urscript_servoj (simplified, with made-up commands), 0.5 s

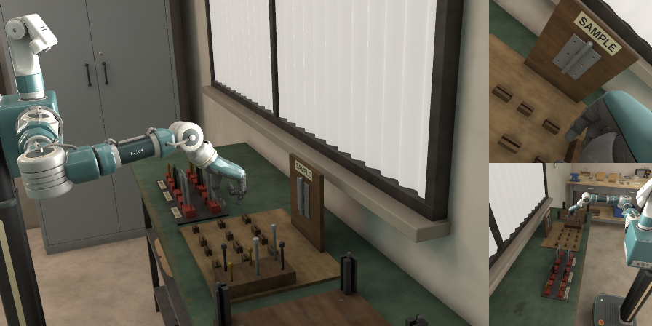R joints 80 89 -75 101 82 -58 14, 511 -446 959, 0 0 -100, 100 1 0, 13, tips 15 27 125, 15 66 126, 6 43 74, -9 40 66, -21 39 60. Torso joints 632. Base. Camera 187 -1647 1490, 28 90 -33, 95 -31 -6
servoj([1.3903, 1.5453, -1.3165, 1.7549, 1.4346, -1.0092, 0.2387])
rq_move(221)
set_thumb([0.015, 0.027, 0.125])
set_index([0.015, 0.066, 0.126])
set_middle([0.006, 0.043, 0.074])
set_ring([-0.009, 0.040, 0.066])
set_little([-0.021, 0.039, 0.060])
set_torso([0.632])
set_base([0.000, 0.000, 0.0000])

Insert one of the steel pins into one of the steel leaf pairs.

servoj([1.3668, 1.4930, -1.2641, 1.3160, 1.6557, -1.0364, -0.2177])
rq_move(222)
set_index([0.016, 0.066, 0.126])
